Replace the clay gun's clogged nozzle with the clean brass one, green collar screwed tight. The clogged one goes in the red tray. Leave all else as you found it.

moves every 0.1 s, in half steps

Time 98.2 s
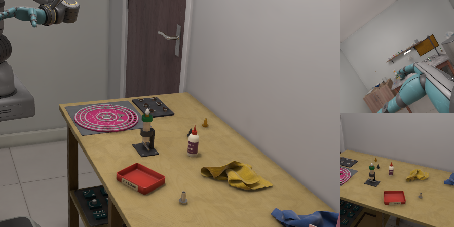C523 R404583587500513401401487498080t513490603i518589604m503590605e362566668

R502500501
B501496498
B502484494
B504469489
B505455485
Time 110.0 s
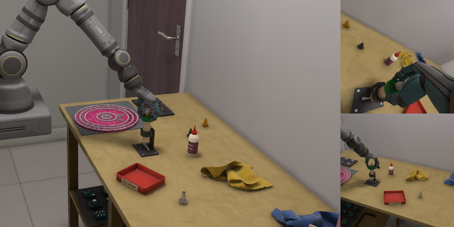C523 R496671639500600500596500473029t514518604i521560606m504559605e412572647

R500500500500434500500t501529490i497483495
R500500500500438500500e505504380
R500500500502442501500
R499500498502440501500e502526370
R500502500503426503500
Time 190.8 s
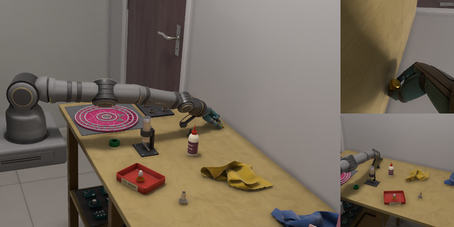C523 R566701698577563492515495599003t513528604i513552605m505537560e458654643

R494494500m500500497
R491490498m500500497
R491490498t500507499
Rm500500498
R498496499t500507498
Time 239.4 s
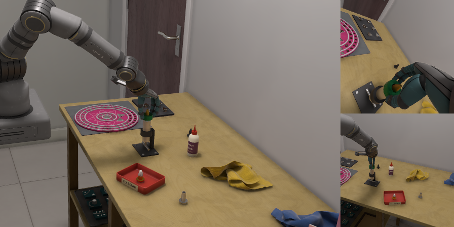C523 R496670639500600500574501568030t511516604i520559605m506560604e416578602

R498504499500580500500
R498504501500572500500
R499504502500566500500
R499502502500562500500e486486617
R499502502500560500500
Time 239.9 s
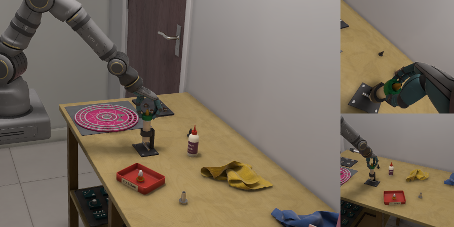C523 R496670639500600500599500514030t512517604i521561605m505560605e412571626

R499502502500558500500
R501502504498556501500e487510606
R501504504498570501500
R501504502498592501500t505515497i498489498m500492498e489540628
R501502504498614501500
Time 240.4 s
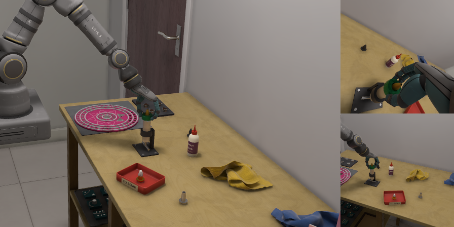C523 R496670639499600502594501467030t513518604i521561605m505560605e410573648

R503500503496630499500
R503500503496640499500
R504500505496644499500
R502502506498646501500
R502502506498646501500
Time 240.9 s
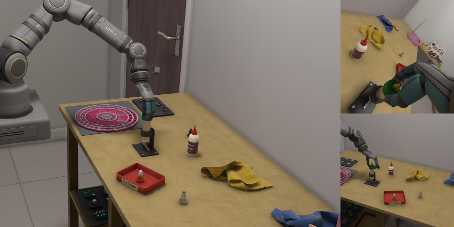C523 R496670638500600501537501407030t514516605i520560605m504559605e415589668

R502502506499640502500t502517496i499492498m501495498
R503502503499624502500
R503502503501596502500
R501502502501560502500
Rt505516496i499490498m500492497
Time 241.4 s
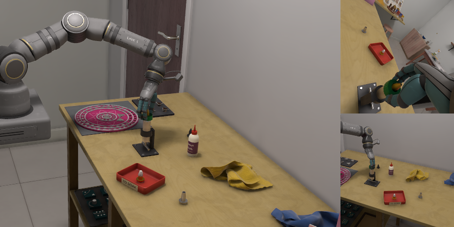C523 R496670639501600500449501414031t512517604i520561605m505561605e430604664

hold
hold
hold
R502500501501496502500t502510499i499494499m500496499
R502500501501492502500t500502500i500499500m500499500
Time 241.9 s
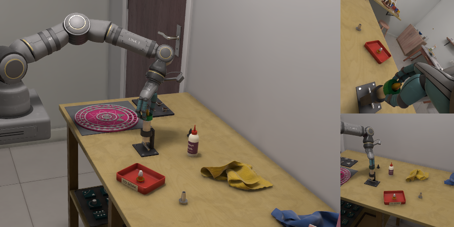C523 R496670639501600500445500416030t513517604i520561605m505560605e431605663

R502500501500484500500t500499500i500501500m500501500
R502500501500472500500t500499500i500501500m500501500
R502500501500446500500t500498500i500502500m500502500
R502500499500420500500t500497500i500502500m500502500
R500500500498394501500t500495500i500506500m500506500
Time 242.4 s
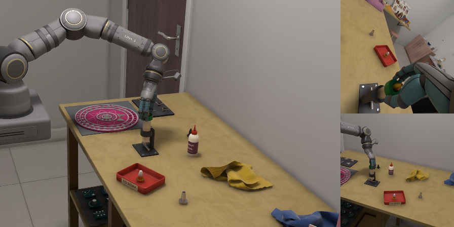C523 R496670639500600501463501407036t513515604i520563606m505563605e426601667

R500498500498378501500m500506500
R498498501498368501500m500504500
R498500501500366500500m500501500
R498502501500364500500
R499502502500366500500
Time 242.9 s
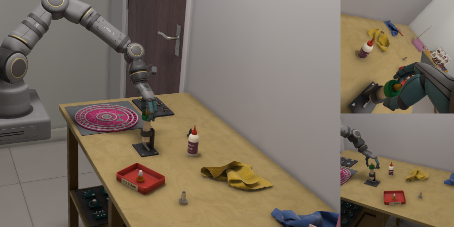C523 R496670639499600500555501417045t513510604i520569606m505569605e411584665

R500502500500374500500
R500502500502382499500
R500498500501398498500
R502494501501414498500
R504492501501430498500
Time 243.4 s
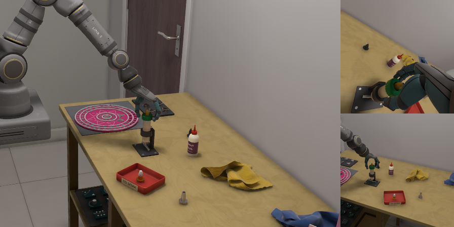C523 R495671639499600500598501482046t513510604i520569606m505569605e411572642

R504494499501440498500
R504496499501444498500e512500390
R504498499502440499500
R504498499502436499500e513520382
R504496499502430499500
